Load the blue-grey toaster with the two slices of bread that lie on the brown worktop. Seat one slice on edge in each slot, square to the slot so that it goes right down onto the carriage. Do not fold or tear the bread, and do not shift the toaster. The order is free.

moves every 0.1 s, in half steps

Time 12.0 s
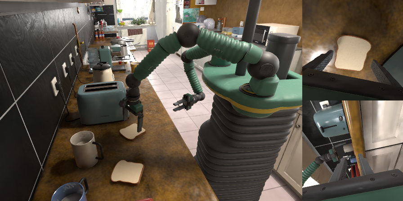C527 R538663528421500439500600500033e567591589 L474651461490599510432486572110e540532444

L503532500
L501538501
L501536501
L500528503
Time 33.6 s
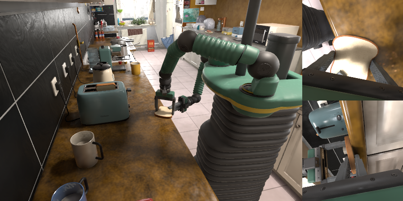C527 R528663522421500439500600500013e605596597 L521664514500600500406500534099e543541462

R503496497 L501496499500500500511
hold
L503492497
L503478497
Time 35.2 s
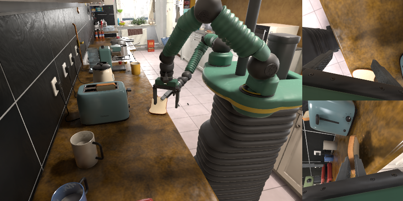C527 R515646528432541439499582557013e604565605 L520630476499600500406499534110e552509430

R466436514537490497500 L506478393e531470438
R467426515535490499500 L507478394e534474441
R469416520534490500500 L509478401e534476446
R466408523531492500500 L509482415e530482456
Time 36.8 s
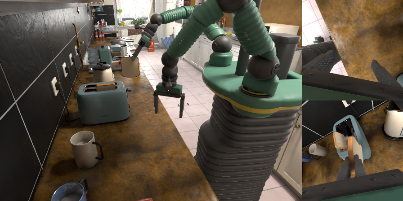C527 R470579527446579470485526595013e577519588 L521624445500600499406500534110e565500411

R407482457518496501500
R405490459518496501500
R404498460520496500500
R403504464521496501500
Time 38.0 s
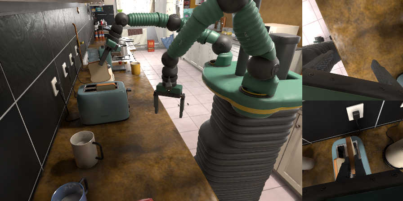C527 R428581513449585488478500598013e536530550 L521624444500600500406500534110e565500411

R503498503
R503498503501500501500
hold
L503498500
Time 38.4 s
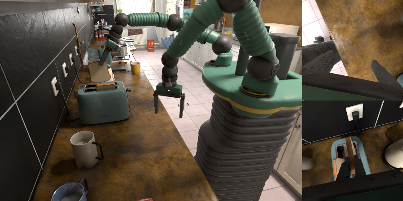C527 R428581513449585489478500598013e536530551 L521624444500600500406500534110e565500411

hold
hold
hold
hold
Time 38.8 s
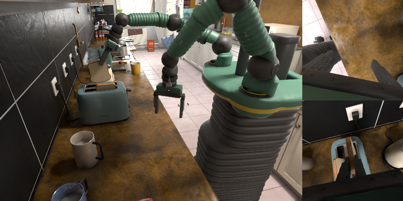C527 R428581513448585489478500598013e536529551 L521624445500600500406500534110e565500411

R503502497
R503510497
R506524497
R506536497499500501500
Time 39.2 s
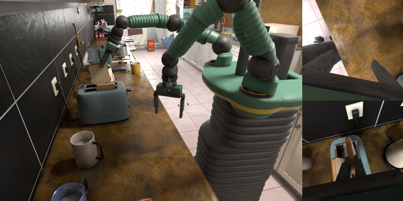C527 R428585513448585489478500598013e536530551 L521624445500600500406500534110e565500411

R503544497
R500548497
R497552497
R496554496
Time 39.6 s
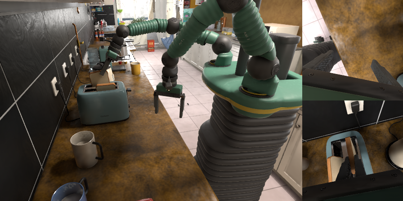C527 R427595513448585488478500598013e534535553 L521624445500600500406500534110e565500411

R496550496
R499544496
R507534499
R514520500
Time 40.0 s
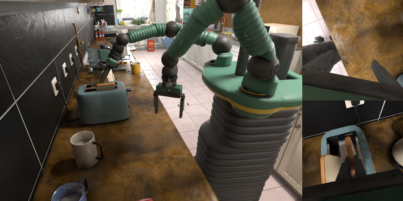C527 R427606512448585488478500598013e533539553 L521624445500600500406500534110e565500411

R517510503
R516504501
hold
hold
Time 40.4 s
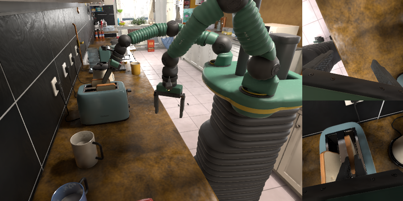C527 R429608512448585488478500598013e534539555 L522624445500600500406500534110e565500411

hold
hold
R504496499500500500509
hold
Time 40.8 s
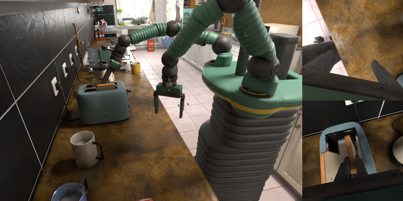C527 R429608512448585488478500598018e534539555 L521624445500600500406500534110e565500411

hold
hold
hold
R506490500
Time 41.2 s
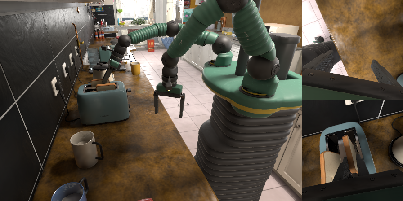C527 R429608512448585488478500598022e534539555 L521624445500600500406500534110e565500411

R510480501
R518466501
R528458503500500500518
R542448506
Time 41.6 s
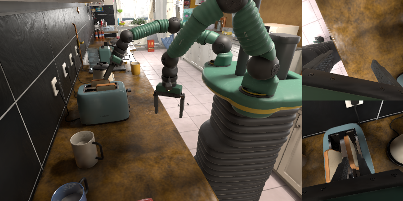C527 R432602513448585488478500598027e537534558 L521624445500600500406500534110e565500411

R558446507
R572448507
R578454507
R572464505
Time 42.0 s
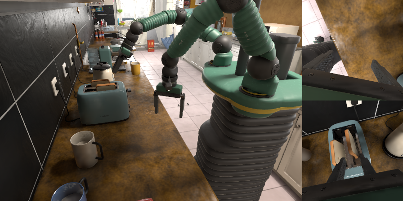C527 R448591515447584488478500598040e547523565 L521624445500600500406500534110e565500411

R559474503
R542484500e525474509
R525490500
R513494499
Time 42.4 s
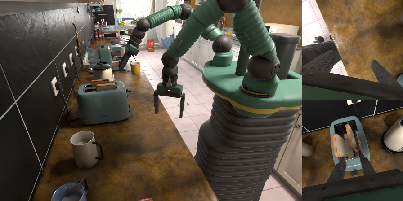C527 R455588515448584488478500598040e554516568 L522624445500600500406500534110e565500411

hold
hold
hold
hold
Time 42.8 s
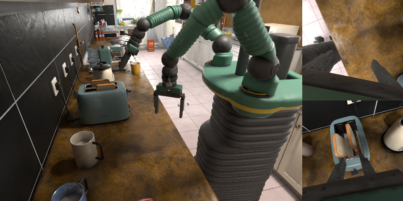C527 R455588515448585488478500598040e554516568 L521624445500600500406500534110e565500411

hold
R504494499
hold
hold
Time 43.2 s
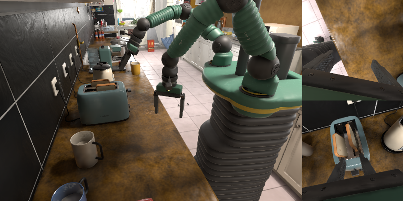C527 R456588515448585488478500598040e554516568 L521624445500600500406500534110e565500411

hold
hold
hold
hold
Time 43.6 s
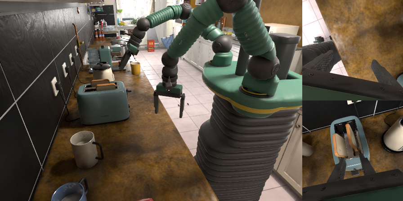C527 R456588515448585488478500598040e554516568 L521624445500600500406500534110e565500411

hold
hold
hold
hold
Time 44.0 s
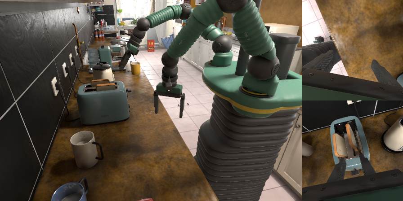C527 R456588515448585488478500598040e554516568 L521624445500600500406500534110e565500411

hold
hold
hold
hold
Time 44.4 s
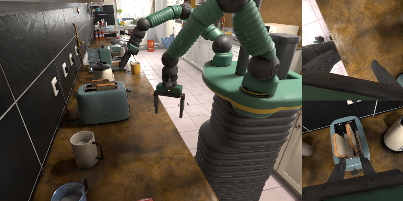C527 R456588515448585488478500598040e554516568 L521624445500600500406500534110e565500411

done
